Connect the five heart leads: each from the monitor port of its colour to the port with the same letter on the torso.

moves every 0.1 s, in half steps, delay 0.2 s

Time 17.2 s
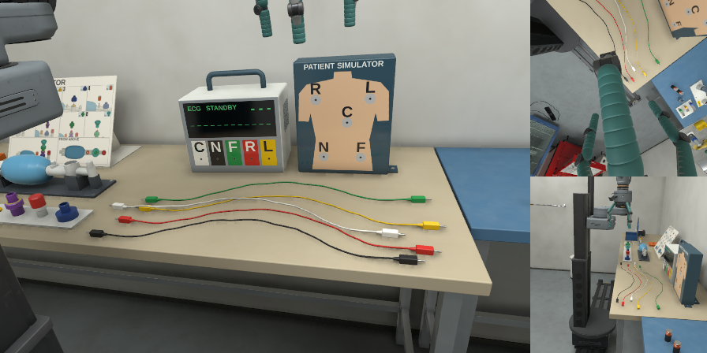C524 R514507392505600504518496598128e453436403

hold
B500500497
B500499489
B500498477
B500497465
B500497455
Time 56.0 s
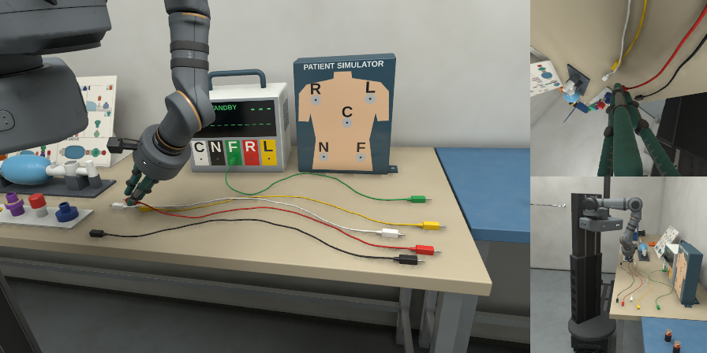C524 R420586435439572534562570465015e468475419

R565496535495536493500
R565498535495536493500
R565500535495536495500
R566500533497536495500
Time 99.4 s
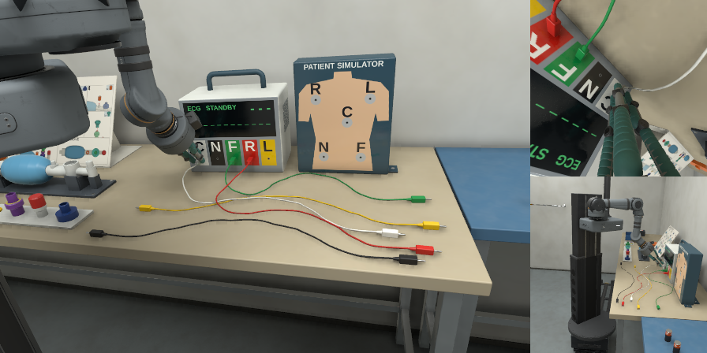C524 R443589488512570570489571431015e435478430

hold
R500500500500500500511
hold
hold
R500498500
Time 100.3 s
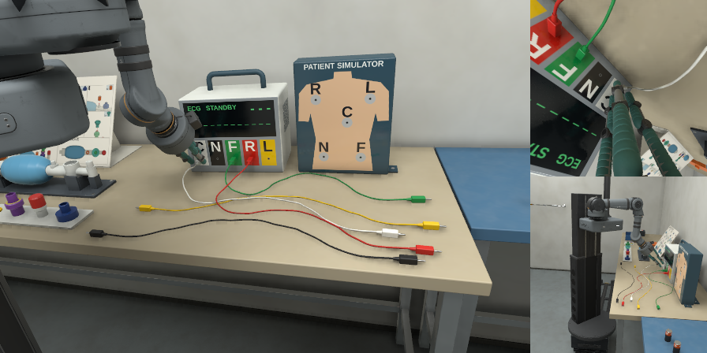C524 R443588487512570570489571431026e435477430

R492476462496468501500
R491488464494464501500
R491494464494462501500
R490498460492462499500
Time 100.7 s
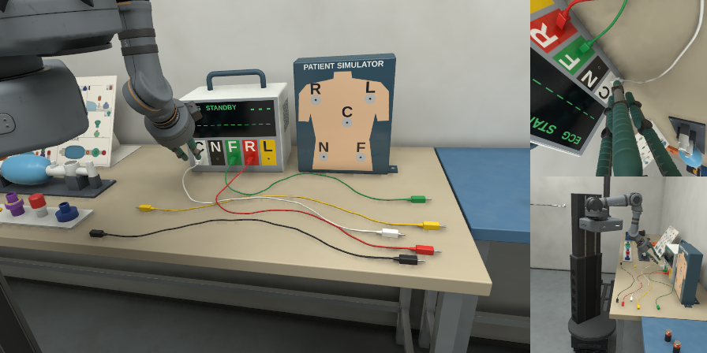C524 R441582479499572569502569428026e441470426

R490500458492462499500
R490504458492462499500
R490506458492462499500
R490506460494464499500
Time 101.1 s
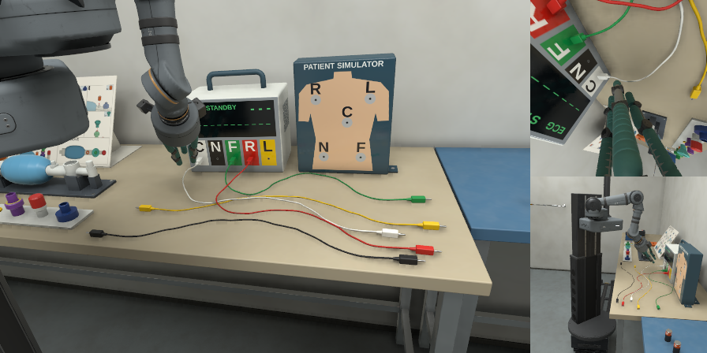C524 R439581470482576563522565428026e452466425

R490508458496464499500
R490508458498462500500
R490508460500462502500
R492508460501464504500
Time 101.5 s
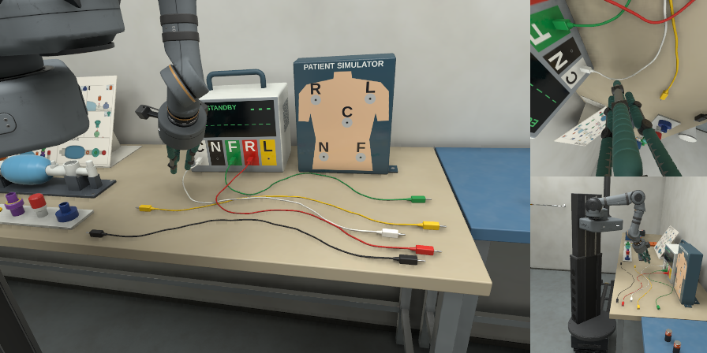C524 R437583461467578553542563434026e461466425

R492508460503464505500
R490508460503464505500
R488508460505464507500
R488508462505464509500
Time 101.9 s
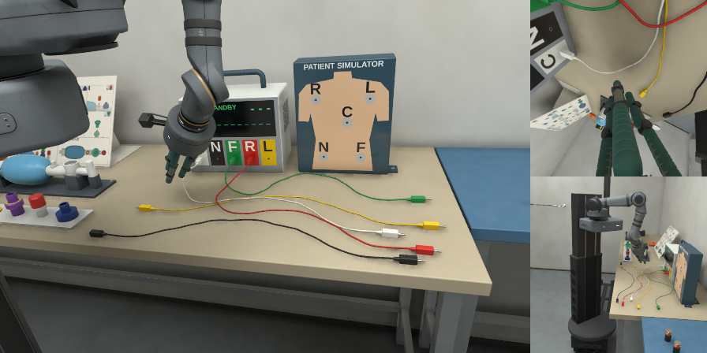C524 R435584453452576543557565449026e472468425

R488510462505464509500
R486514461501464506500
R481516465501464506500
R481516477501470504500
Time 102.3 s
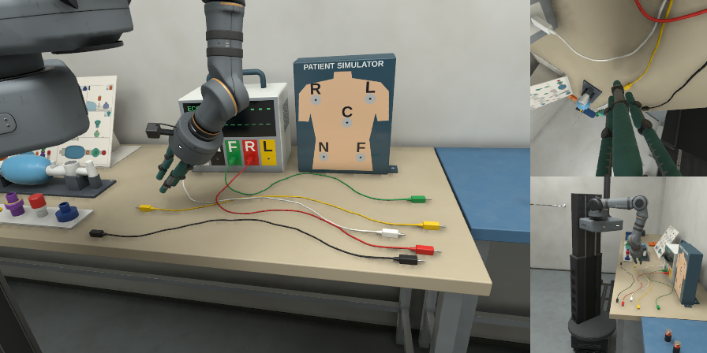C524 R432586444437571531564570468026e481474425

R484516487500476502500
R487512494500484500500
R492506497500492500500
hold
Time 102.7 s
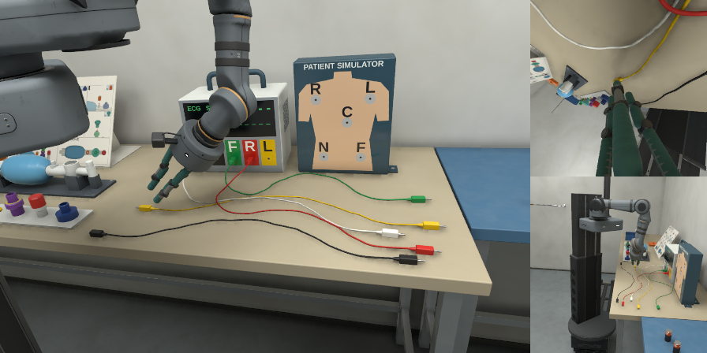C524 R429589440430569517567572482026e483479429

R500500500
hold
hold
R483508507
R466516513
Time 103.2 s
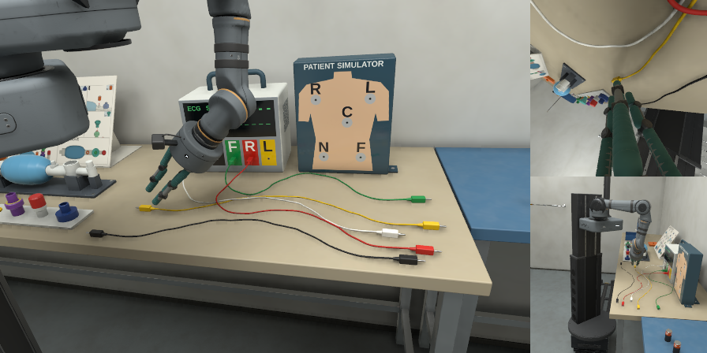C524 R428590439430569516567572484026e482480430

R463524515500500498500
R470528511
R483522505e480520501
R494512501
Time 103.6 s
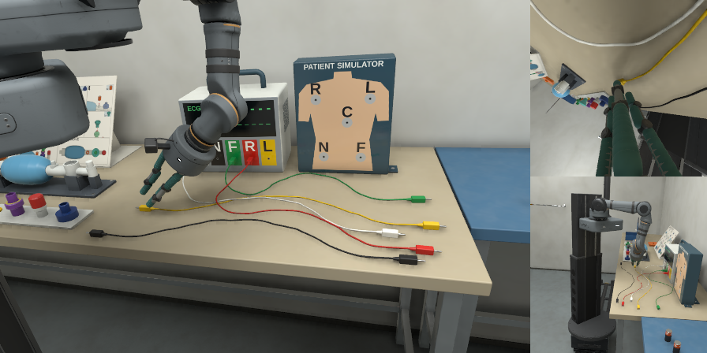C524 R422594442430570516568572484026e475484435

R498508500
R498508502500500500474
R498508502
R500508500
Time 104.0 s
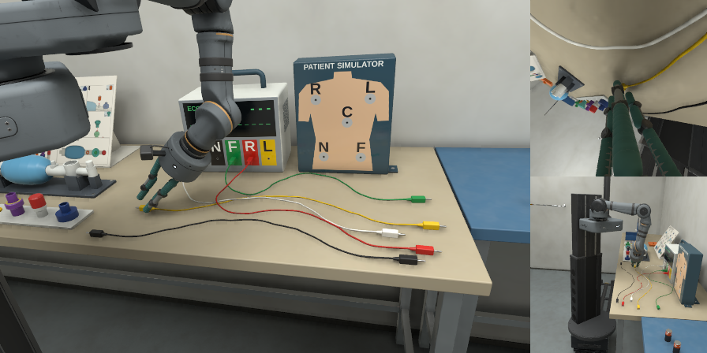C524 R420597442430570516568572484026e474486434

hold
hold
hold
hold
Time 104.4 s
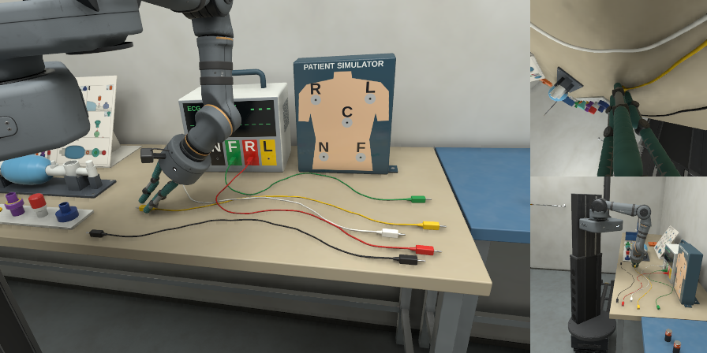C524 R420598442430570516568572484016e474487435

hold
hold
hold
hold
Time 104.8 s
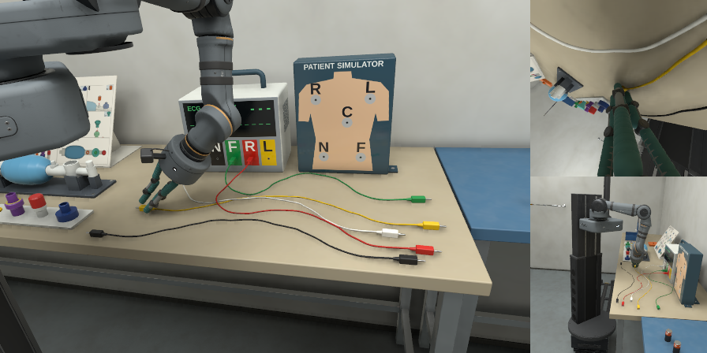C524 R420598442430570516568572484015e474487435

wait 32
R504476501500508500500
R510452504500518500500
R525446508500526498500
R541454512499532496500
R556468517499536496500
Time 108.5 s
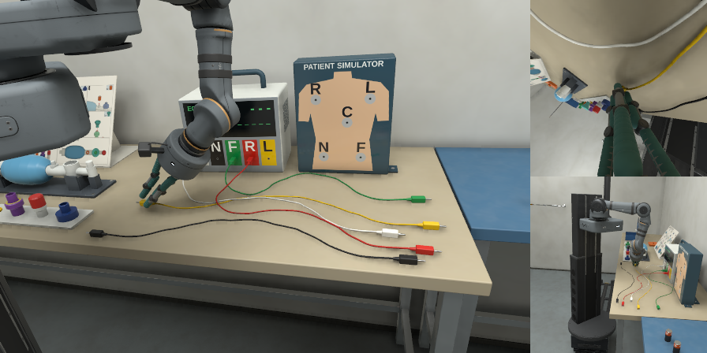C524 R422592443432570522567571478015e474479431

R564482520497536495500
R566492520495536493500
R568496521495536493500e511478469
R566498518495536493500
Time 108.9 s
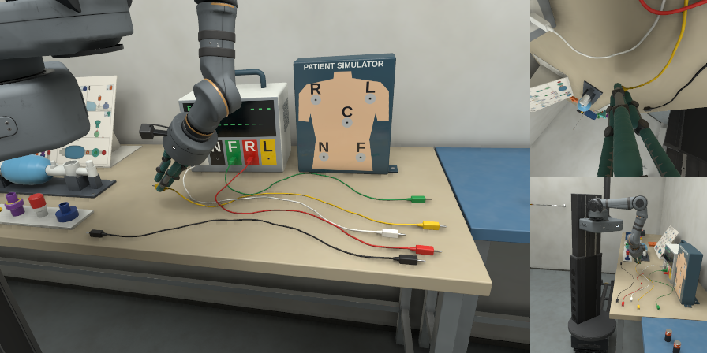C524 R432586446442573536562568462015e478473426

R568498519497536495500
R570498519497538495500
R570498519498538498500
R568498519500536500500
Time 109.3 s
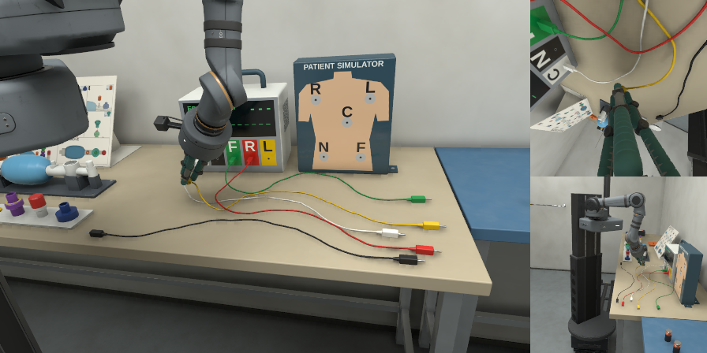C524 R448585451458577548550564442015e482469419

R570498519502538500500
R570498519504538501500
R568498521508536501500
R568498521508536501500
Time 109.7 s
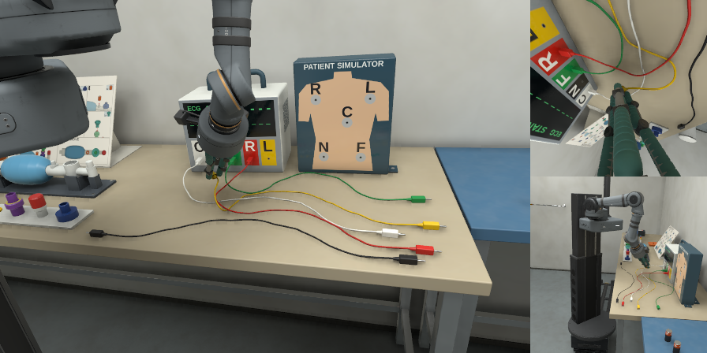C524 R461585455471577556534564431015e485468415

R568498521508536501500
R567500525510536502500
R562504530508536499500
R555510539506538499500
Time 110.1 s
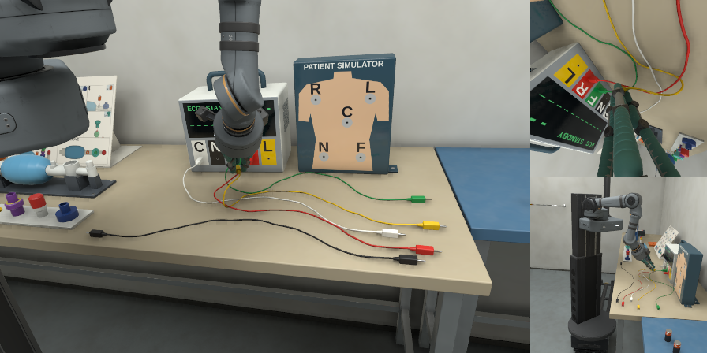C524 R476584459486574566514568428015e488471412

R546516546506536499500
R529520545504528499500
R515518537500520498500
R503512521
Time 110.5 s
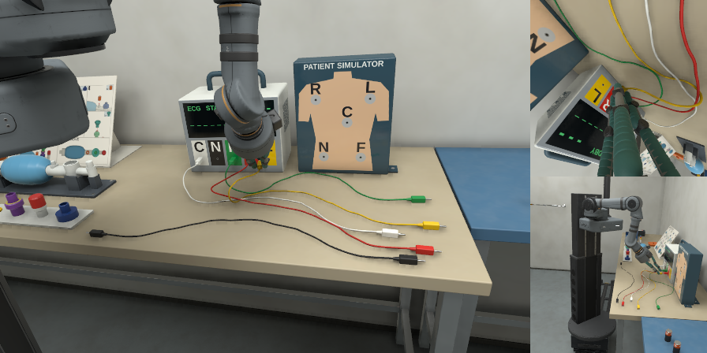C524 R488586467505570571494572430015e486476414

R499504508
Re496502487
hold
hold
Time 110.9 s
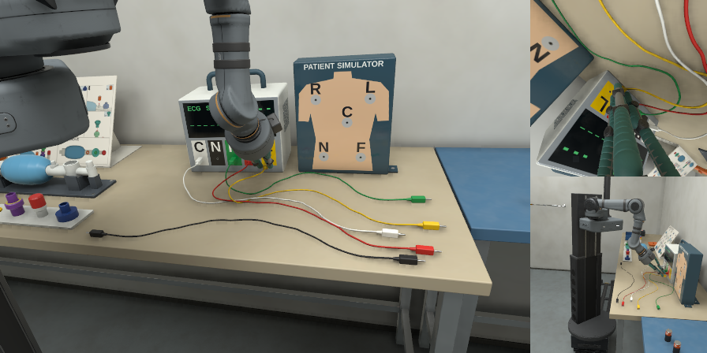C524 R490589472512570571489572431015e482478418

hold
hold
hold
hold
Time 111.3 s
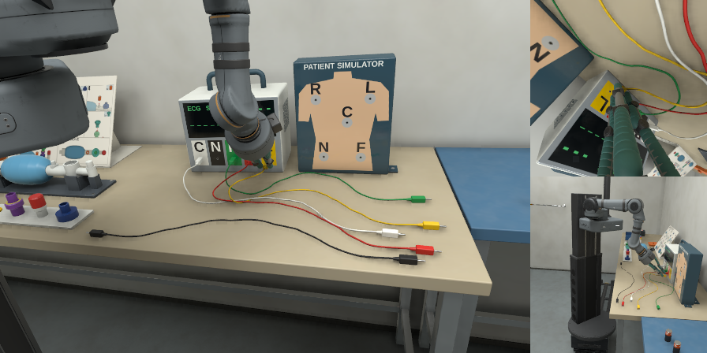C524 R490589472512570571489572431015e482478418

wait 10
R500500502
R501500506500502500500
R502498510
R502500512
R502500510
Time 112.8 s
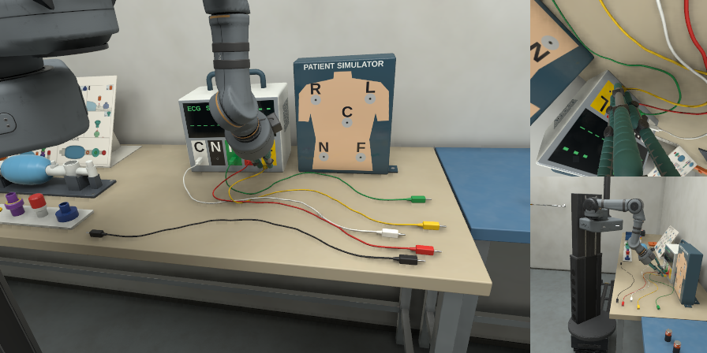C524 R490589473512570571489572431015e481478418

R502500510
R502498510
R502498512
R500500512
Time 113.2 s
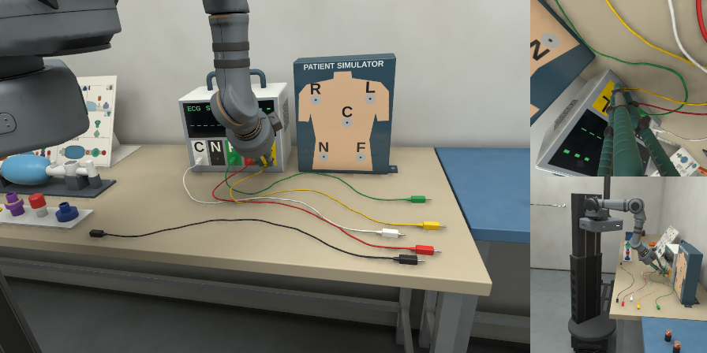C524 R491589475512570571488572431015e481478420

R502500512
R502498514
R501498516502500498500
R501498518504500499500
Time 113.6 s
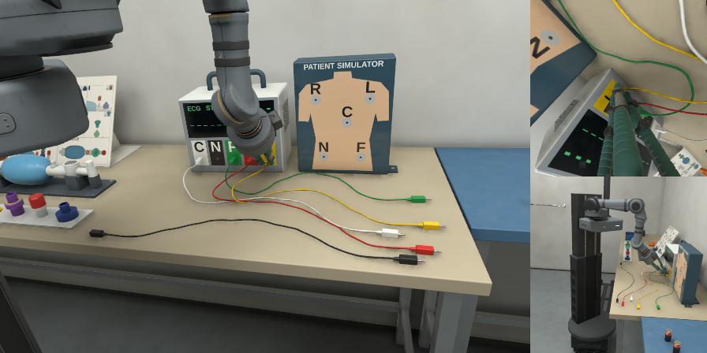C524 R491589477512570570488571431015e481478421

R501496522506498499500
R502496525
R502494527
R502494527507498497500
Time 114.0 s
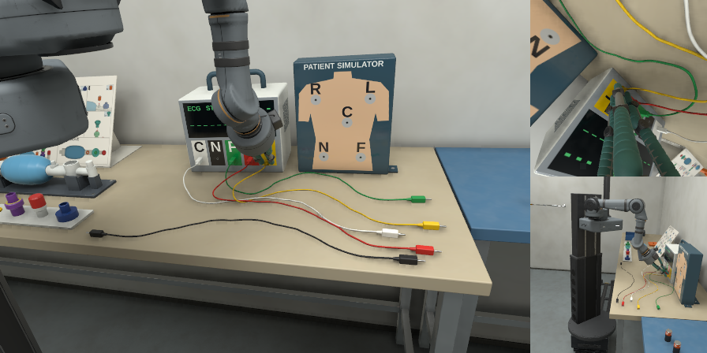C524 R491589478512570571488572431015e481478421

R501494533
R502492537
R504492541509496497500
R501504504500500500500
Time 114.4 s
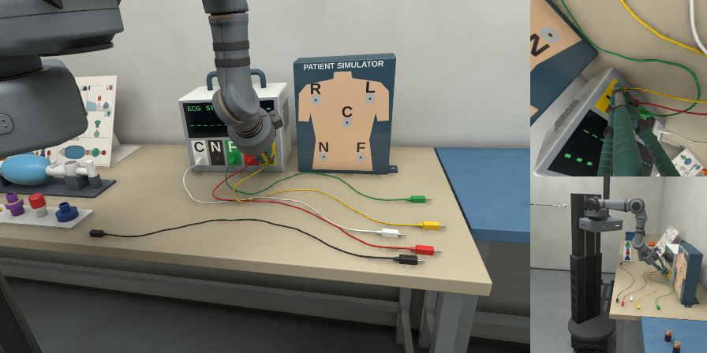C524 R491589479513570571488572431015e480479422

hold
hold
hold
hold
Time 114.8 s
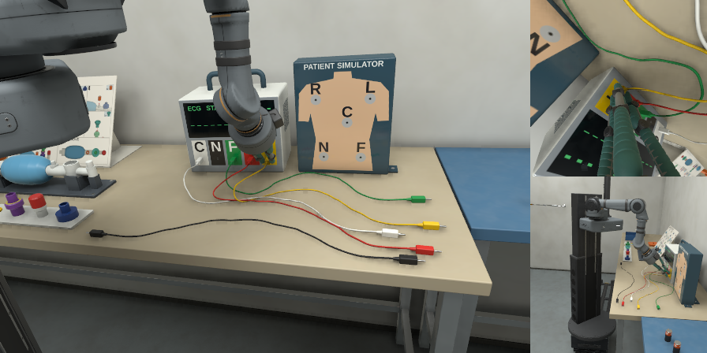C524 R492589480513570570488571431015e480478422

hold
R497502495
R497502493
hold
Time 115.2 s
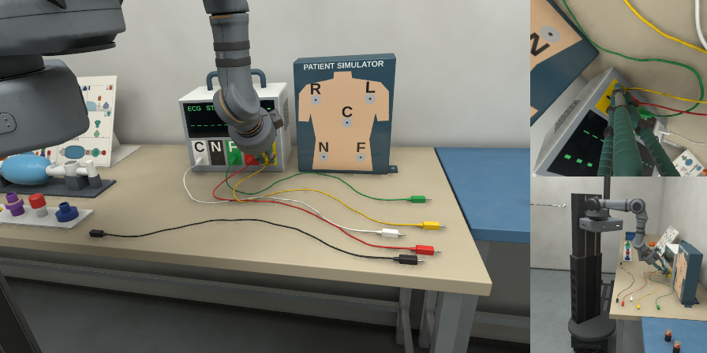C524 R492589480513570571488572431015e480478422

R497502491
hold
hold
hold
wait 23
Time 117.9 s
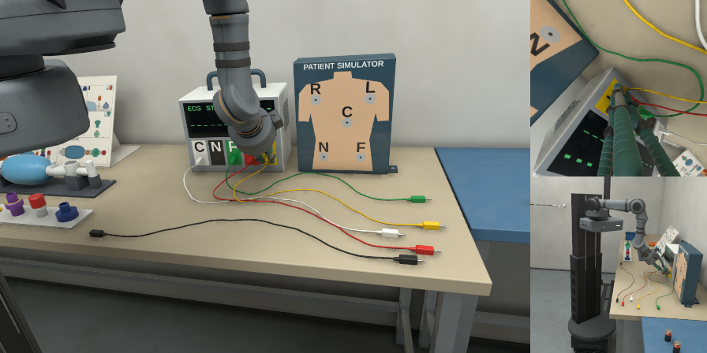C524 R492589480513569571488572432015e480479422

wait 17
R500500500500500500500
hold
hold
hold
R500500498500500500511
hold
